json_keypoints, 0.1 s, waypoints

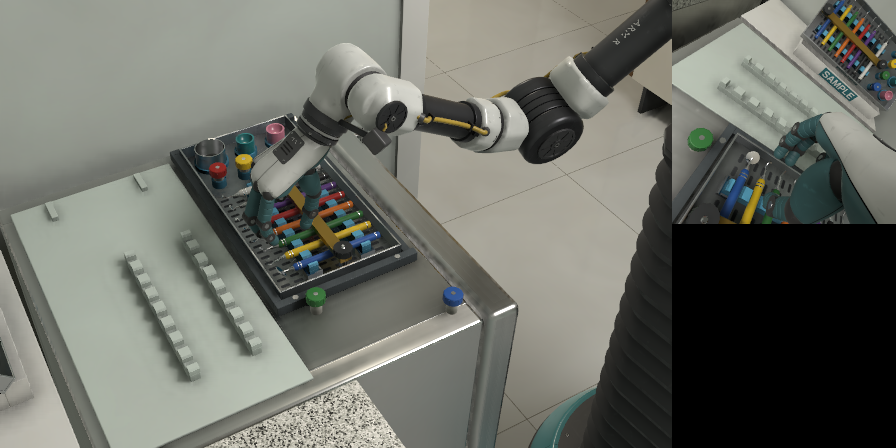R 608 -355 77, 1 0 -100, 100 -9 1, 37, tips 15 21 124, 24 73 125, 7 73 125, -10 40 66, -22 39 60. Base. Camera 1054 452 901, -41 -63 -67, -83 55 -1
{"arm": {"points": [607.1, -355.4, 196.7, 579.8, -352.9, 76.5, 636.4, -358.0, 76.9], "thumb": [15.0, 20.9, 124.5], "index": [24.0, 72.7, 125.3], "middle": [6.6, 72.8, 125.1], "ring": [-10.2, 40.5, 66.1], "little": [-21.7, 38.9, 59.8]}, "base": [0.0, 0.0, 0.000]}

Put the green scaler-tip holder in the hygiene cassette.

{"arm": {"points": [616.4, -302.9, 196.7, 590.4, -300.3, 76.1, 647.9, -305.2, 77.3], "thumb": [15.1, 20.7, 124.5], "index": [24.0, 72.8, 125.3], "middle": [6.6, 72.6, 125.0], "ring": [-10.3, 40.4, 65.0], "little": [-21.5, 38.8, 59.8]}, "base": [-0.1, -0.7, 0.000]}
